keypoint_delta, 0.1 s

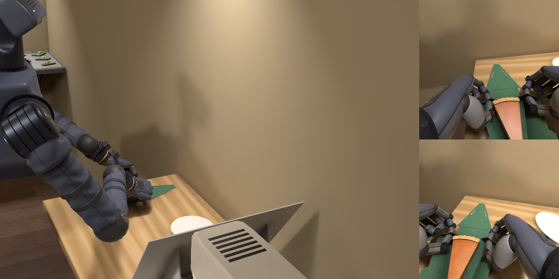R -203 907 1537, -17 86 48, 94 0 34, 0, tips 18 37 106, 19 51 108, 7 45 63, -10 42 56, -22 42 51. L -249 906 1613, 35 86 -37, -72 0 -69, 0, tips 17 -38 106, 20 -51 108, 6 -45 63, -10 -42 56, -22 -41 51. Camera 926, 2 39 92, 100 -6 0

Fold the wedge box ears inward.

R500501497495500499503500502t500496500i500503501m500500500r500500500l501499501 L498501501500500500500500500t500504500i500497500m500501501r500501501l501501500
